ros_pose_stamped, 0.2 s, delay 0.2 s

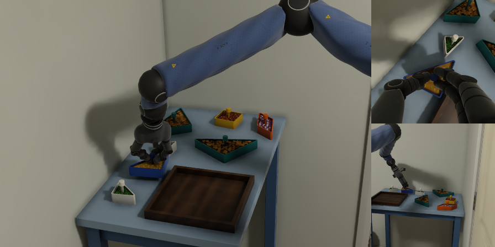R 1013 -334 80, 28 -41 -87, -82 -57 1, 6, tips 0 -17 176, 15 11 178, -15 12 177. Base. Camera 313 1020 931, 35 -83 -44, -93 -37 -4
pose: {position: {x: 1.0129, y: -0.3340, z: 0.0805}, orientation: {x: 0.858, y: -0.446, z: 0.224, w: 0.121}}
gripper: {position: 0.0057}
thumb: {thumb_x: 0.0000, thumb_y: -0.0170, thumb_z: 0.1758}
index: {index_x: 0.0152, index_y: 0.0106, index_z: 0.1775}
middle: {middle_x: -0.0152, middle_y: 0.0118, middle_z: 0.1775}
base: {forward: 0.0000, left: 0.0000, turn_left: 0.000}

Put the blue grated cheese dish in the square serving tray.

pose: {position: {x: 0.9590, y: -0.3365, z: 0.1059}, orientation: {x: 0.912, y: -0.326, z: 0.232, w: 0.086}}
gripper: {position: 0.0000}
thumb: {thumb_x: 0.0000, thumb_y: -0.0067, thumb_z: 0.1725}
index: {index_x: 0.0152, index_y: 0.0043, index_z: 0.1751}
middle: {middle_x: -0.0152, middle_y: 0.0049, middle_z: 0.1750}
